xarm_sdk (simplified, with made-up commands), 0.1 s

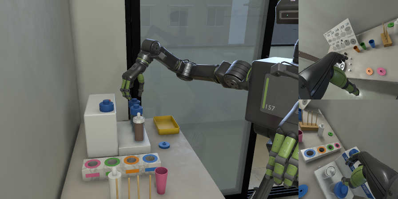R 378 -498 246, -1 0 -100, 100 0 -1, 42, tips 15 18 124, 24 75 125, 6 75 126, -10 40 65, -22 39 60. L 450 157 276, 0 0 -100, -100 0 0, 96, tips 15 12 123, 21 -106 124, 4 -106 125, -13 -107 122, -28 -104 102. Base. Camera 925 315 553, -58 -75 -32, -79 61 0
right.set_servo_cartesian([378.1, -498.5, 246.1, -179.5, 0.2, 89.8])
right.set_gripper_position(371)
right.move_thumb(14.9, 18.2, 124.4)
right.move_index(24.0, 74.8, 125.3)
right.move_middle(6.0, 75.3, 125.5)
right.move_ring(-10.0, 39.8, 65.4)
right.move_little(-21.7, 38.9, 59.8)
left.set_servo_cartesian([449.9, 157.5, 276.1, 179.8, 0.0, -89.9])
left.set_gripper_position(850)
left.move_thumb(15.1, 12.0, 123.1)
left.move_index(21.1, -105.7, 124.2)
left.move_middle(4.0, -106.2, 125.3)
left.move_ring(-12.5, -106.9, 121.5)
left.move_little(-28.1, -104.4, 102.2)
base.move(0.0, 0.0, 0.0)

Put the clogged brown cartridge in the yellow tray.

right.set_servo_cartesian([378.7, -472.1, 225.7, -179.3, -0.2, 90.0])
right.set_gripper_position(374)
right.move_thumb(14.9, 17.8, 124.4)
right.move_index(24.0, 75.5, 125.3)
right.move_middle(6.0, 75.1, 125.5)
right.move_ring(-10.0, 39.9, 65.2)
right.move_little(-21.4, 38.9, 59.8)
left.set_servo_cartesian([449.9, 157.3, 276.3, 179.9, 0.0, -89.9])
